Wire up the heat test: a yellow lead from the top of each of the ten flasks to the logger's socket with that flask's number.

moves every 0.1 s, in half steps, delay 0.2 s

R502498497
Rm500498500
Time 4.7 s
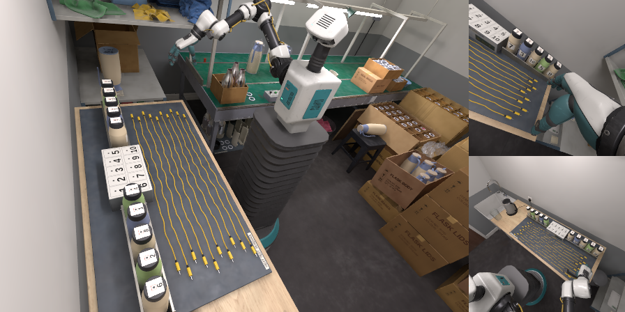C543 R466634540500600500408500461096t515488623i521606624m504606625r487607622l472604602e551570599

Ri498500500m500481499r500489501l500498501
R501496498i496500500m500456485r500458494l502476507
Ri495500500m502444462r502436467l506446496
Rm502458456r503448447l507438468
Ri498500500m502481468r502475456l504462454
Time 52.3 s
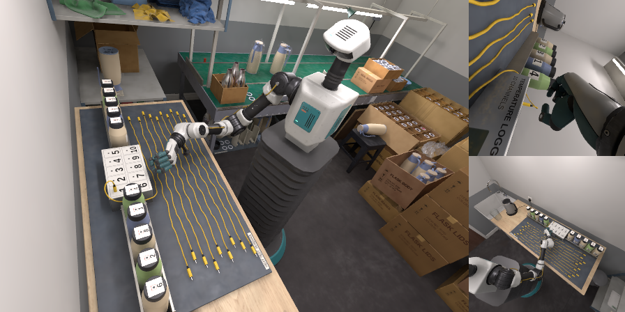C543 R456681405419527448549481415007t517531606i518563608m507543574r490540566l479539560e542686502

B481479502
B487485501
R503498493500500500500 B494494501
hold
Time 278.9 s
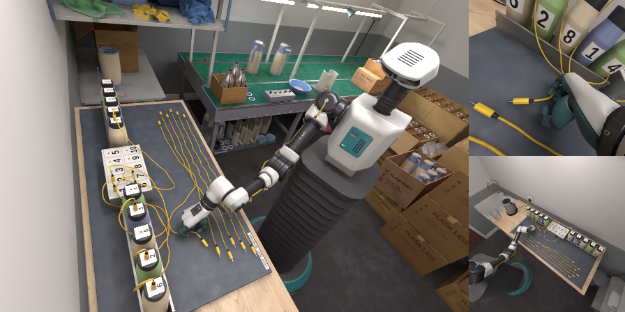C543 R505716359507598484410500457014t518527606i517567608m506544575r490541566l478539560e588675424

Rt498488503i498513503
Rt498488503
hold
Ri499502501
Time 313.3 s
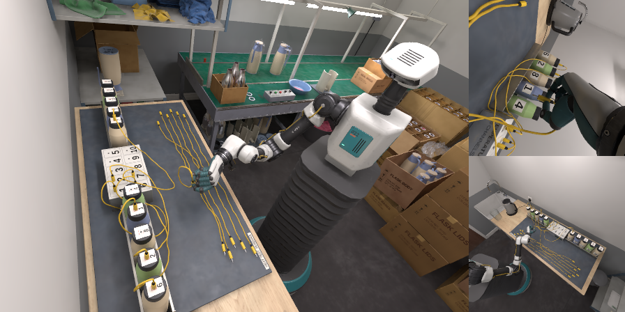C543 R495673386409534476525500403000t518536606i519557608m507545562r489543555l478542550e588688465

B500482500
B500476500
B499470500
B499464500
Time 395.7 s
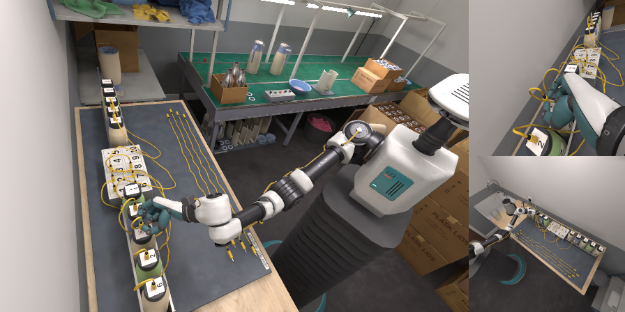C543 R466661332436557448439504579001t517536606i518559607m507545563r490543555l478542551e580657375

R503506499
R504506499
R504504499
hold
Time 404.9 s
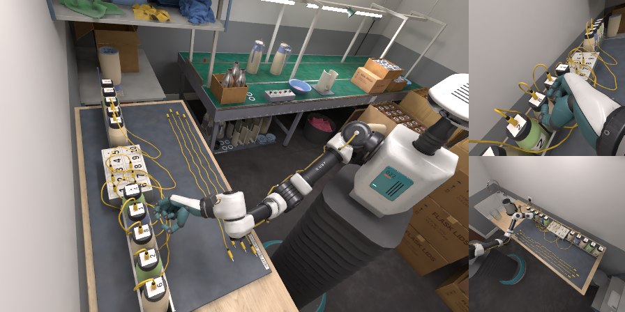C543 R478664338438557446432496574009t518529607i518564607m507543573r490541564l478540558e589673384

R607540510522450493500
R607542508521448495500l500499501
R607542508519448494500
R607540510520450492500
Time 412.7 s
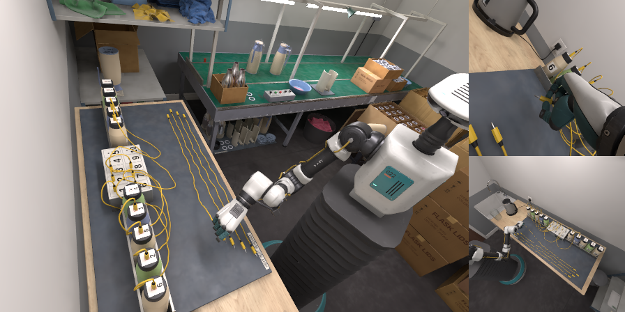C543 R526690346468594485450470419000t519536606i519557607m506545563r489543556l478542551e605690418

R464474513521474543500t501509496i502492496
R464474513520472545500t501510495i502491495
R464474513522472546500t501508496i501492495
R462474512522472546500t500507497i500493496
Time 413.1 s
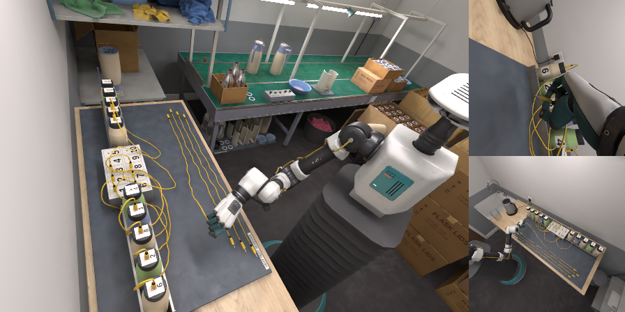C543 R516683349439579490480472406000t519536606i520557607m506545563r489543556l478542551e601688423

R462474512520472545500t501506497i500494496
R464476511519474543500i500494497
R471478511517476536500t500505498i500495498
R476482508515482531500
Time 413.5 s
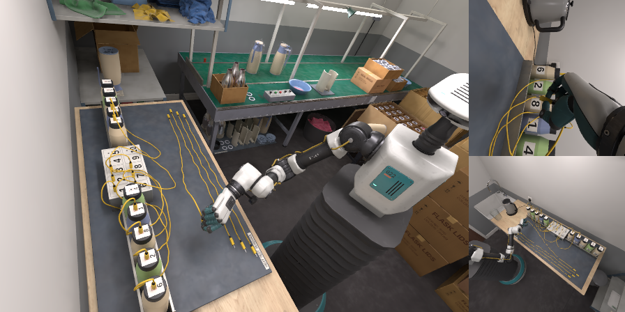C543 R507677352419557486507485401000t519536606i519557607m506545563r489543556l478542551e596684431

R481484506509488522500i501495497
R488488504506492513500
hold
hold
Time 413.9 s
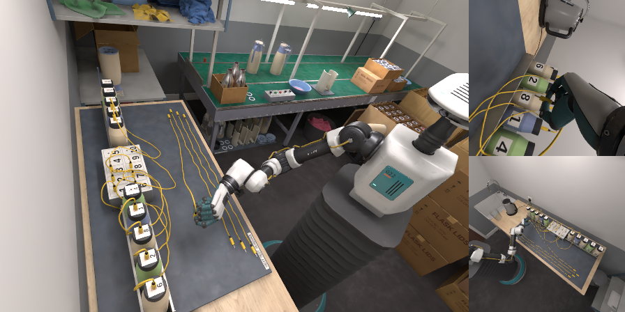C543 R501674353411541480521498402000t519536606i518557608m506545563r489543556l478542551e592680436

hold
hold
hold
hold
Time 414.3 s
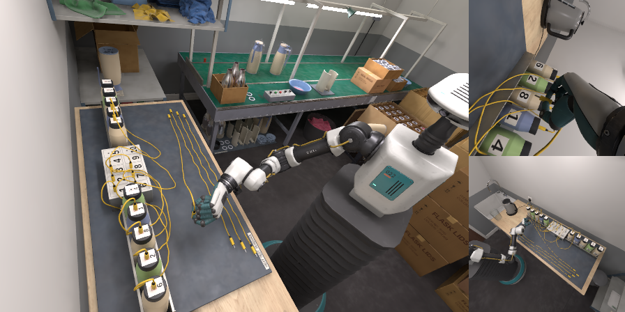C543 R499673354410538478524500403000t519536606i519557607m506545563r489543556l478542551e591679437

B500499500
B499496500
B498492500
B497489501
B497486501
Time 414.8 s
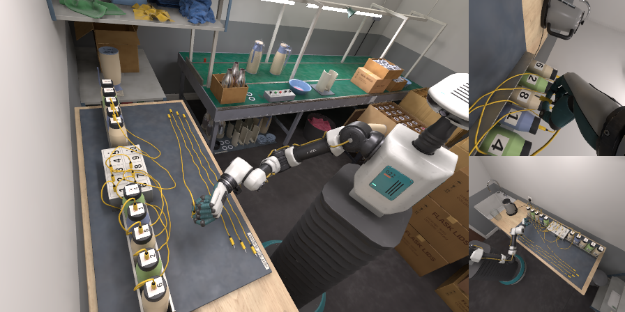C543 R499673354410538478524500403000t519536606i519557607m506545563r489543556l478542551e591679438

B496482500
B495479500
B495476501
B495474501
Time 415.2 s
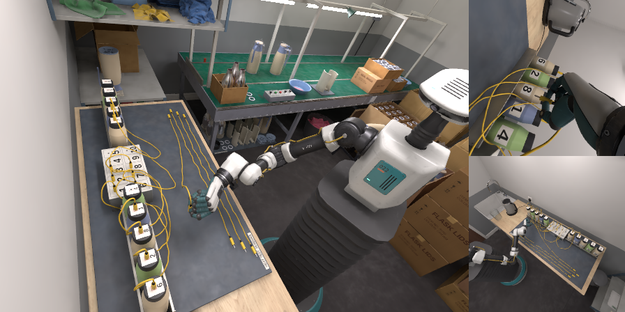C543 R496673359410538478524500403000t519536606i519557607m506545563r489543556l478542551e587678443

B494471501
B493469501
B492466501
B491463501
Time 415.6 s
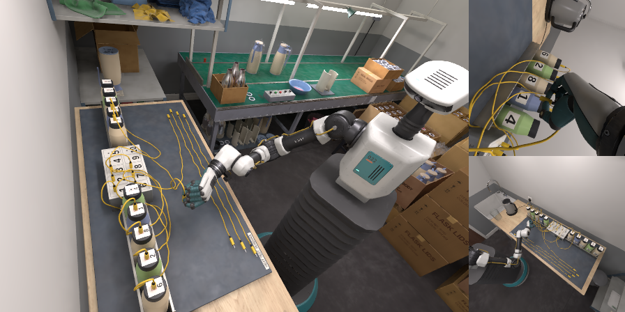C543 R489673370410538478524500403000t519536606i519557607m506545563r489543556l478542551e581679453

B491462501
B491460501
B491459501
B491457501
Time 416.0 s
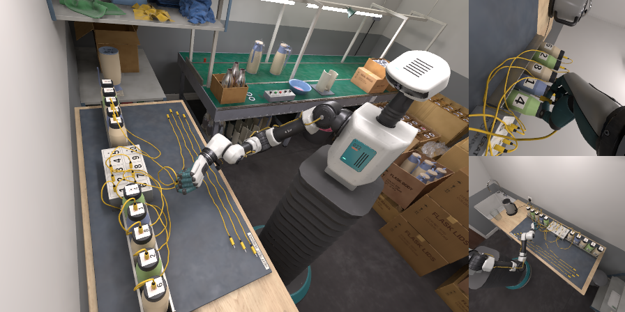C543 R481673382410538478524500403000t519536606i519557607m506545563r489543556l478542551e572679466

Rt502505497 B490455502
B490455502
B490454501
B490454501
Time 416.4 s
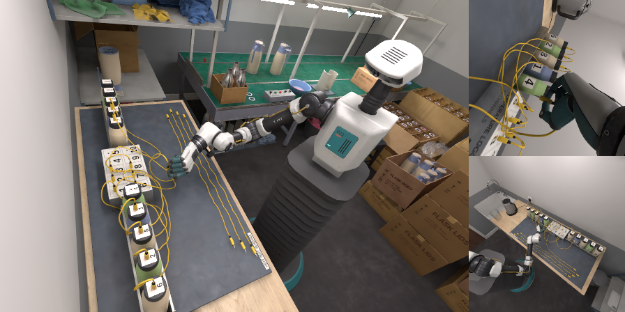C543 R470673399410538477525500403000t520536606i519557607m506545563r489543556l478542551e562679482

B489454501
B489453502
B490453502
B490453501
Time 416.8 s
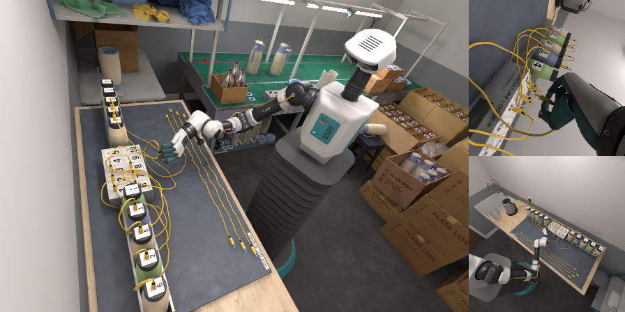C543 R460673414410538477525500403000t521536606i519557607m506545563r489543556l478542551e551679499

B490455501
B490456501
B490457501
B490457501
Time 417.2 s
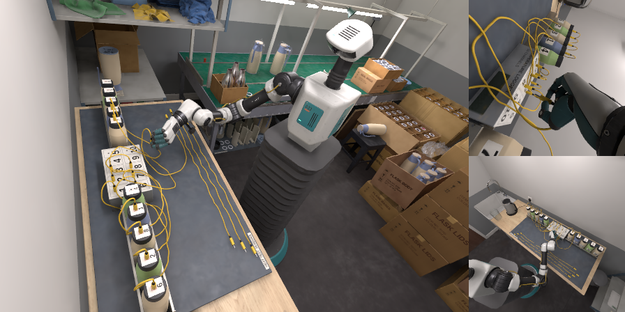C543 R447673434411538476526500403000t521536606i519557607m506545563r489543556l478542551e539679517

B491458502
B492461502
Rt499505498 B492463501
B492465501
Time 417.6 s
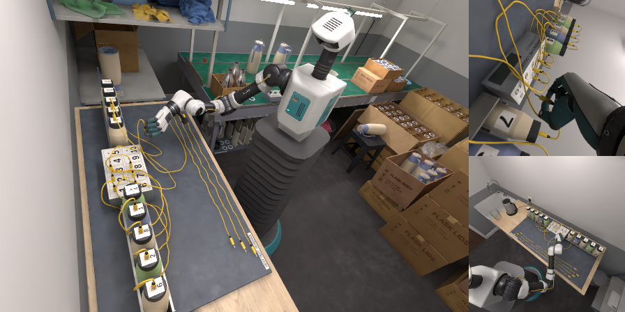C543 R437673449411538476526500403000t521536606i519557607m506545563r489543556l478542551e528679532

B492467501
B493470501
B494473501
B495475501
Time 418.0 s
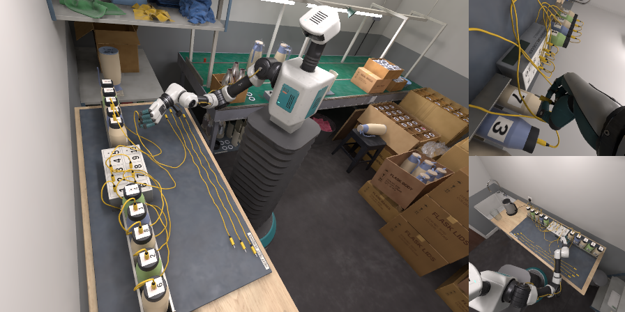C543 R429673461411538476526500404000t520536606i519557607m506545563r489543556l478542551e519679545

B495478500
B496481500
B497485501
B497488501
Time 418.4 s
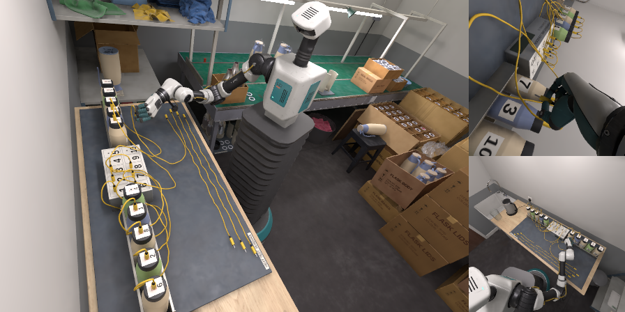C543 R423673470411538476526500404000t520536606i519557607m506545563r489543556l478542551e513679555

B497491500
B499494500
hold
hold
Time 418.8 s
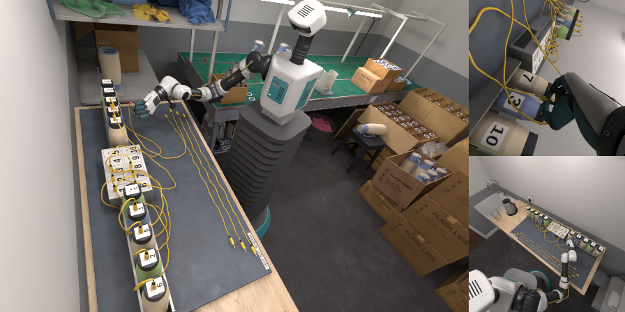C543 R420673474411538475527500404000t520536606i519557607m506545563r489543556l478542551e510679559

hold
hold
hold
R502498484
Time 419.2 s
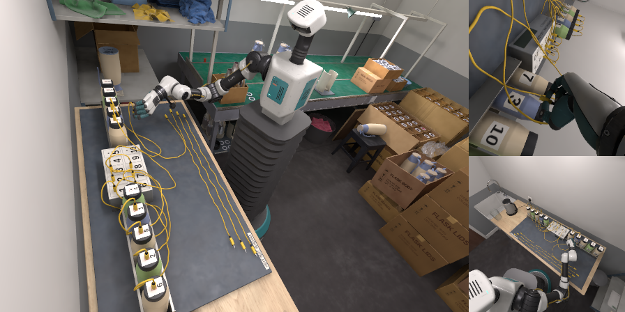C543 R420673473411538475527500404000t520536606i519557607m506545563r489543556l478542551e509679560

R504498461
R507498432
R508500413501500498500
R510500399499496497500
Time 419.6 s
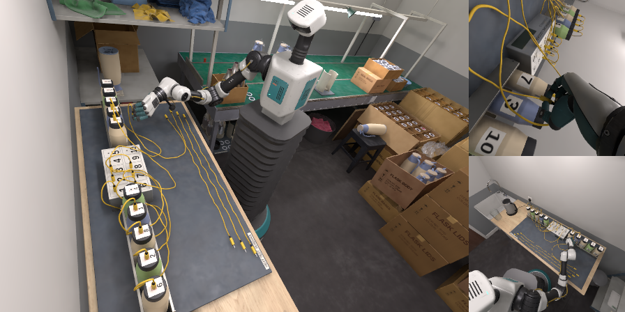C543 R420673469411538475527500404000t520536606i519557607m506545563r489543556l478542551e510681554

R509500390499492497500
R508500387500488500500
R506500386500484500500t500506497
R502504391499480502500t500508496i501493497
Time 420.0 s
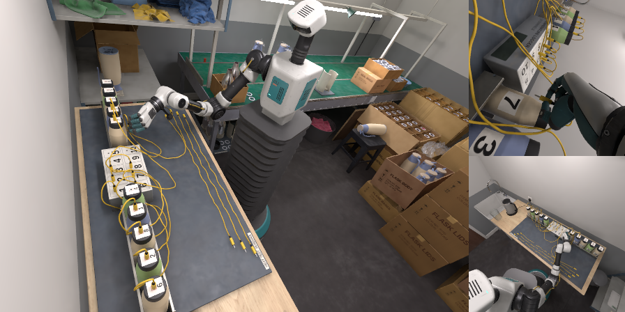C543 R421674447412539472530499405000t520536606i519557607m506545563r489543556l478542551e514684529

R492506398499478502500t499510495i501491496
R479508417499478502500t500511494i502490495
R468510438499482502500t500512494i502489494
R467512464499490502500t501514493i503488493
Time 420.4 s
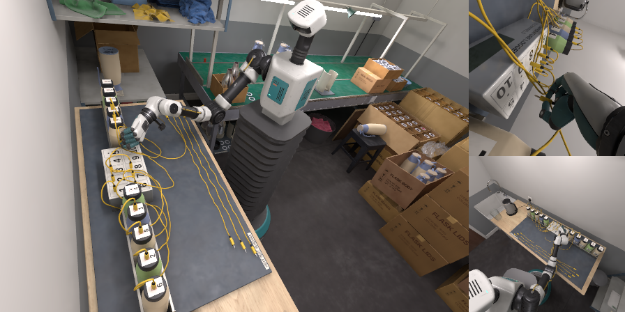C543 R420676424417538460543500410000t519536606i519556607m506545563r489543556l478542551e512677510

R476508480500496500500
R487502490t501510495i502491495
Rt500506497i501494497
hold
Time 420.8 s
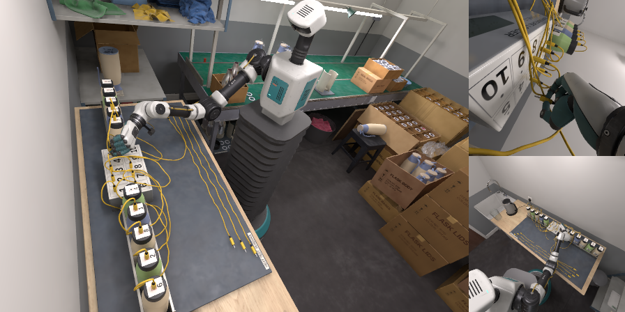C543 R414678417419538455549500413000t518536606i518556607m506545563r489543556l478542551e506668503

hold
hold
hold
hold
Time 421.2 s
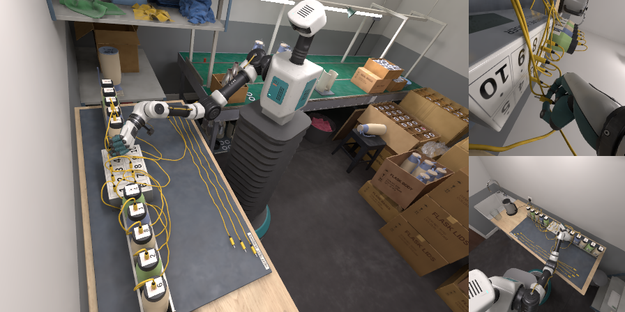C543 R414678416419538454549500413000t518536606i519557608m506545563r489543556l478542551e505667503

hold
R504494501
hold
hold
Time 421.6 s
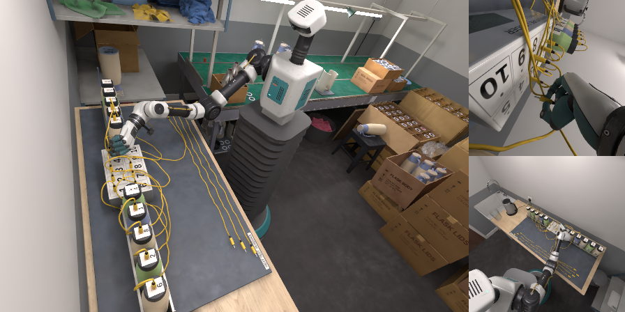C543 R414678416419538455549500413000t518536606i519557608m506545563r489543556l478542551e505667503

hold
R494508498497500497500
R487520495495500496500
R489526496497500497500
R498526499499500497500
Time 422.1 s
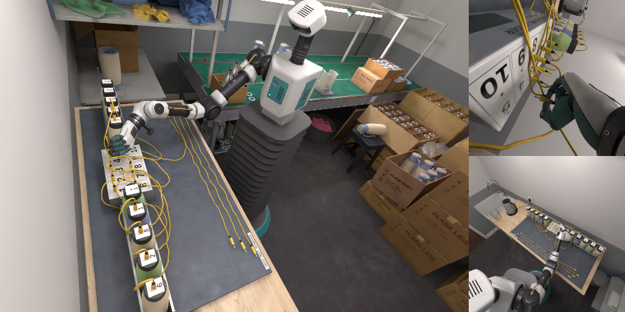C543 R413679416420538454549499413000t518536606i519557608m506545563r489543556l478542551e504667503

R504516501
hold
hold
hold
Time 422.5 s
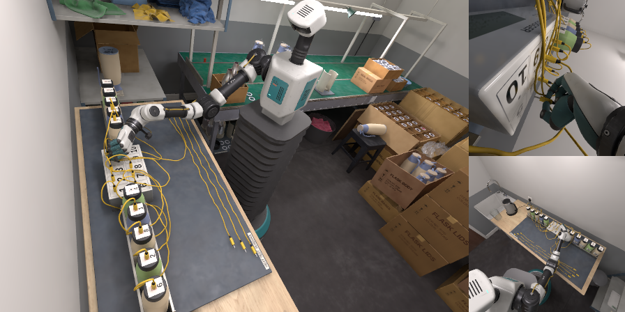C543 R411684416421539454549496413000t518536606i519557608m506545563r489543556l478542551e503666503

hold
hold
R505500498498500499500
R506504496496500500500
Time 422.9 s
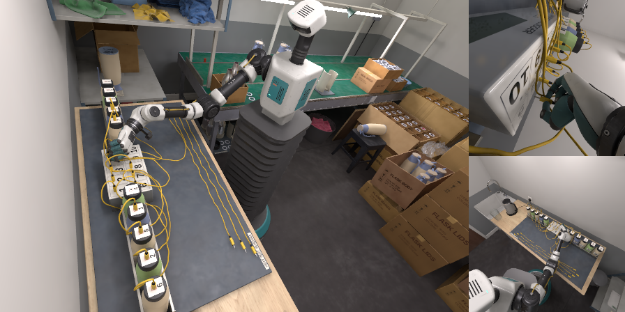C543 R411685416421539454549496413000t518536606i519557608m506545563r489543556l478542551e503666503

R505508498496500500500
R504508500
R504510501498500499500
R504508501496500499500
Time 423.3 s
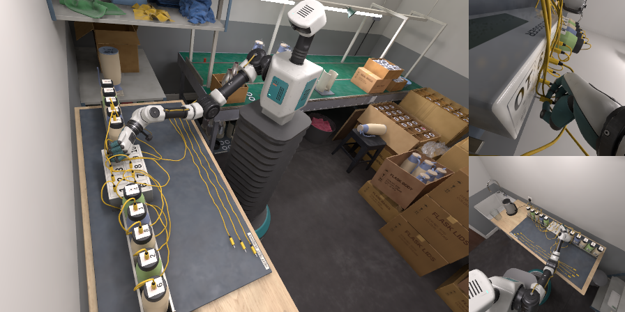C543 R412686415421539453549495413000t518536606i519557608m506545563r489543556l478542551e503666503

R502506501
Rt501508496i501493496
Rt502509496i502491496
Rt502511495i502490495
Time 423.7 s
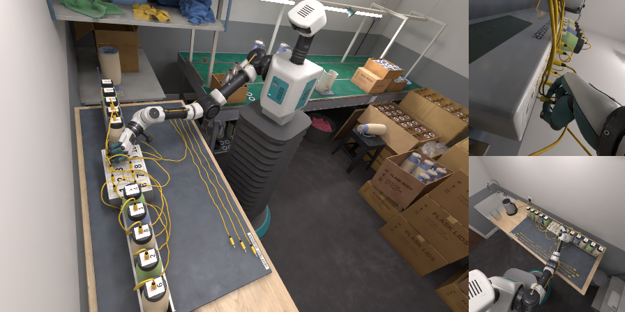C543 R412688416421538452549492413000t517536606i519557608m506545563r489543556l478542551e503666503

Rt502512494i502489494
Rt502513493i502488493
Rt503520488i504482488
R504502501498500499500t504523485i505479485
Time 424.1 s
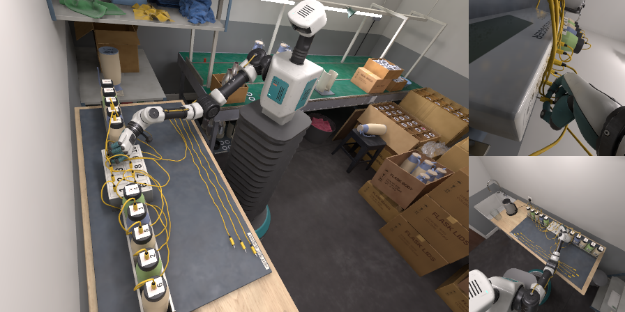C543 R412688415421538452549492413000t517536606i519556607m506545563r489543556l478542551e503666503

R504504501t504524484i505479484
R504506501498500499500
R504508501i505478484
R504510501
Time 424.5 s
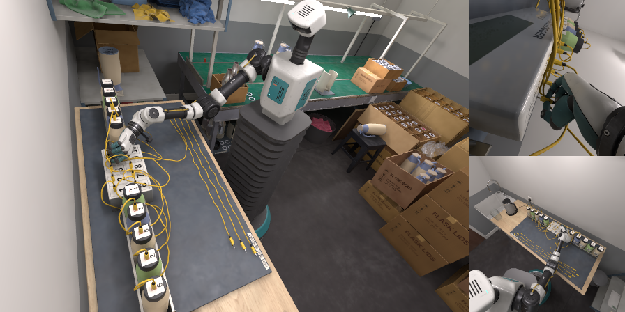C543 R412688416421538452549491413000t517537606i519556607m506545563r489543556l478542551e503666504

R504510501498500499500
R504512501498500495500
R503516503496500494500
R503518503495500496500
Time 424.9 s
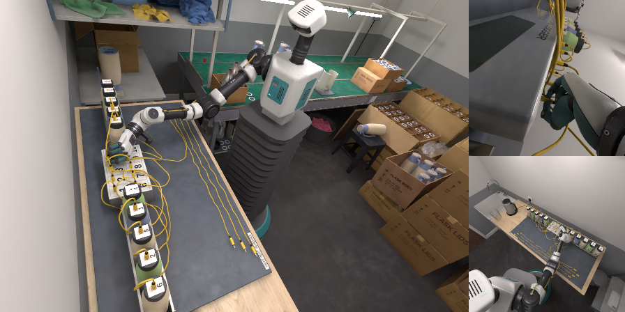C543 R412689416421537451549490413000t517537606i519556607m506545563r489543556l478542551e503666504

R505520504497500503500
R508520501502498511500
R509520499508498512500
R505518498516500504500
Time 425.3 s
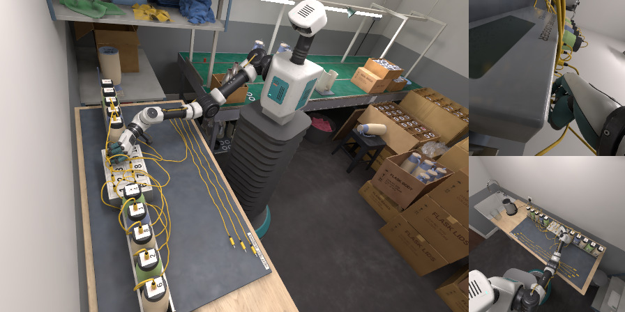C543 R411689416421537450548486414000t516537606i519557607m506545563r489543556l478542551e502666505

R503518497516500493500
R501516498508500486500
R501514503501500487500
R503514503496500499500
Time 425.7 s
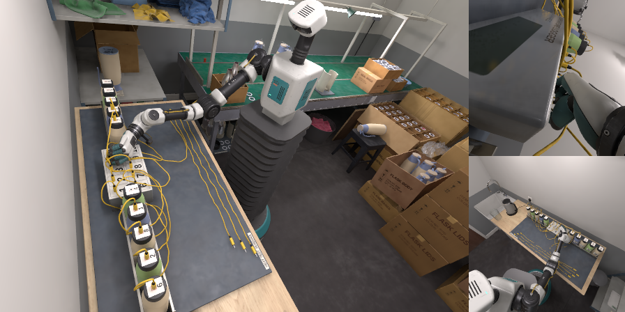C543 R412690416420535452549493413000t516537606i519557608m506545563r489543556l478542551e503666503

R505514504496500505500
hold
hold
hold
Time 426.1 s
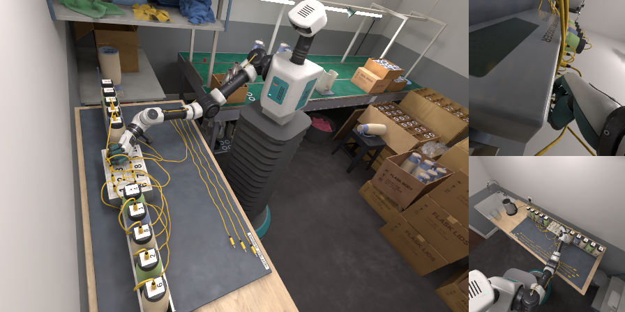C543 R412690416421537451549490413000t516537606i519557608m506545563r489543556l478542551e503666504

R504506501
R504500501
R504496501
R504492501
R504490501
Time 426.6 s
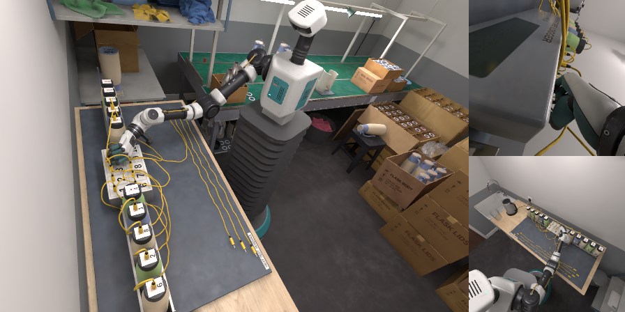C543 R412690416421537451549490413000t516537606i519557608m506545563r489543556l478542551e503666504

Rt504522485i505479485
Rt503519488i504482488m500501499r500501499l500500499
Rt503516490i503484490
Rt503519488i504482488
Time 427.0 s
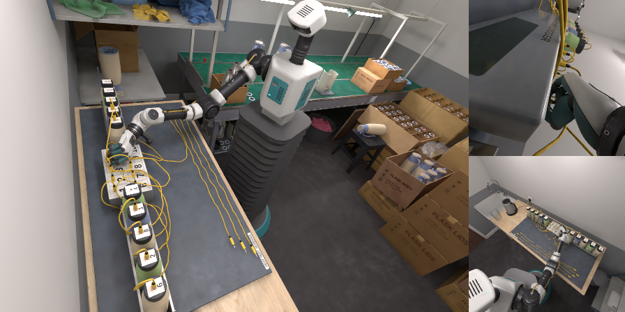C543 R412690416421538451549491413000t517537606i519556608m506545563r489543556l478542551e503667504

Rt503517490i504484490m500499501r500500501l501499501
R503496499t501508495i501493495m500499505r500498504
Rt501497500i500504499m500497508r500499506l501499506
R504496501t500493500i499508500m500499507r500498509l501498508
Rt500492501i499508501
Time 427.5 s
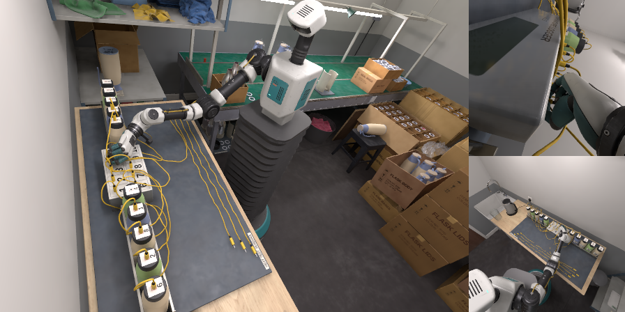C543 R412690416421537451549491413000t517537606i519557608m506545563r490543556l478541551e503667504

R506498502i499507501m500500502
R515494506t500498500i500503500m500500504l500500502
R529486513i500499500m500500504r500499501
R548478525t500501500
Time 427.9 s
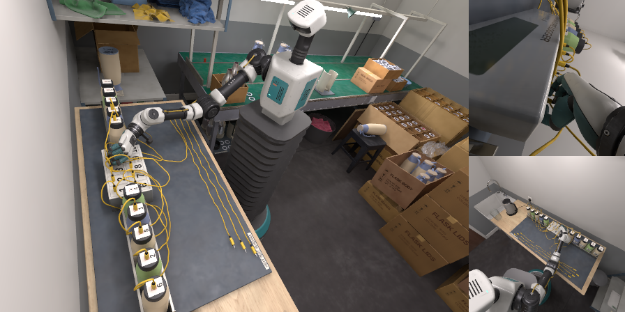C543 R412690416421537451549491413010t518529607i518565608m506544570r490541565l479539559e503667504

R565468536
R581460545500502500500
R594454552499506497500
R597452559498516495500
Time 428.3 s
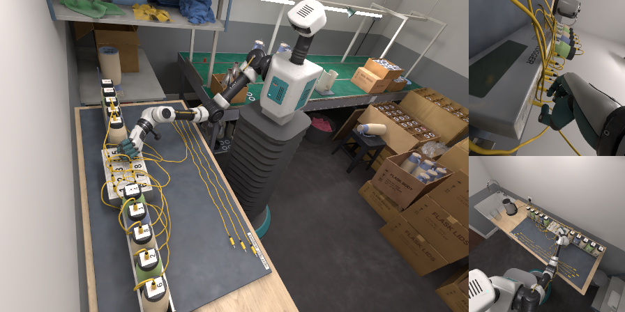C543 R422685422421538452549491413009t518530607i518564608m506544574r490540566l478540560e510676510

R590454572500532489500
R574458587499542487500
R555464601498548484500
R541470610498548484500
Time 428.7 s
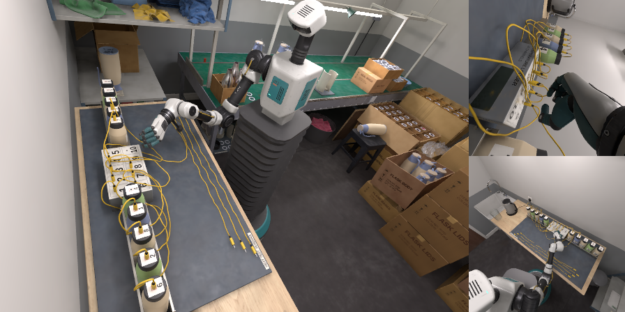C543 R441676436417542464534488407009t518530607i518564608m506544574r490540566l478540560e526688518

R528476616498548484500
R519482617499546485500
R516486620499546485500
R514492617499546485500
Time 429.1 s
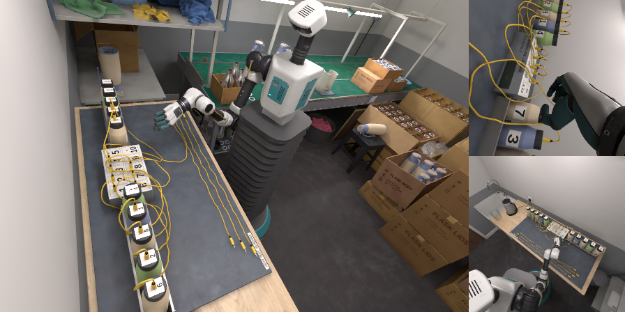C543 R448672457414550488505484401009t518530607i518564608m506544574r490540566l478540560e540693523

R514500617499548485500
R514510617499548485500
R515520615499548485500
R514530613500546483500
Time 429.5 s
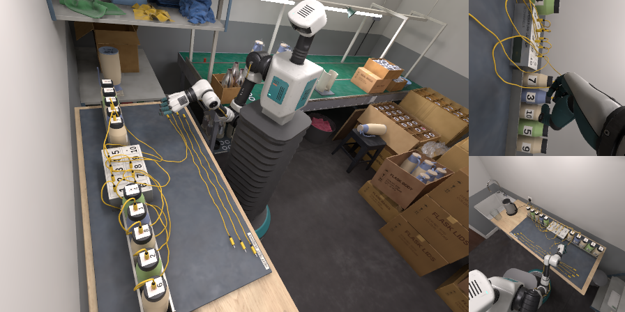C543 R451671483420559514472484406009t518530607i518564608m506544574r490540566l478540560e542695534

R512538612500546483500
R512546612499548485500
R513548610499548485500
R511552605498546484500
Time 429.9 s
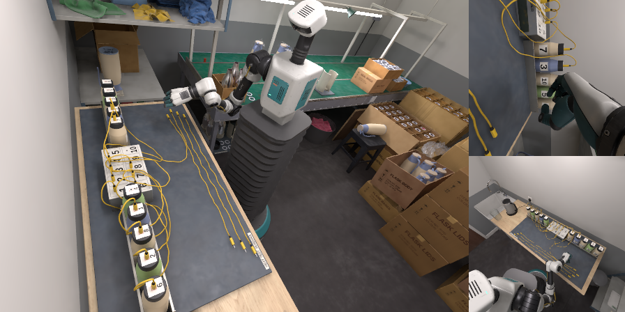C543 R455678511439569539438488423009t518530607i518564608m506544574r490540566l478540560e539693556

R506558599498546484500
R500564584499542485500
R492566553500534489500
R487558523501522492500
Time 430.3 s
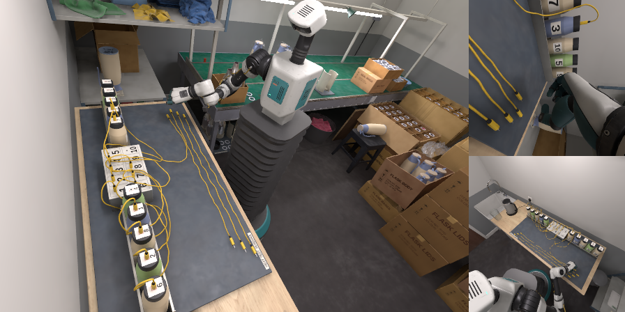C543 R457690534462575554415495447009t518530607i518564608m506544574r490540566l478540560e532679585

R487546501500512496500
R488526491
R494512493
R499502497
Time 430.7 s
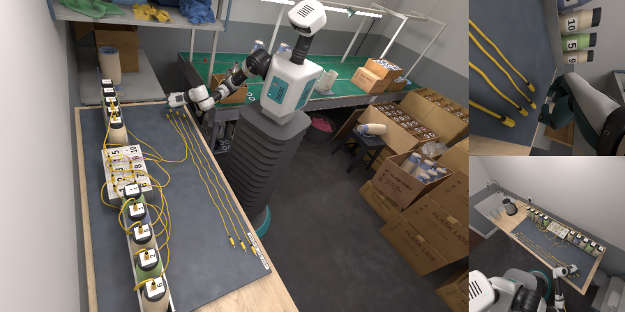C543 R455701539474577558409500459009t518530607i518564608m506544574r490540566l478540560e533678586

hold
hold
hold
hold
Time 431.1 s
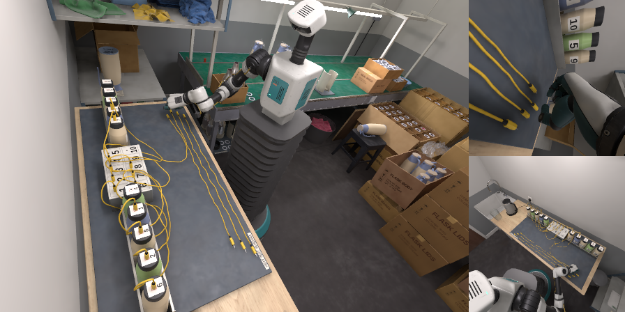C543 R455703539474577558409500460009t518530607i518564608m506544574r490540566l478540560e533679584

hold
R500498494
R498498493
hold
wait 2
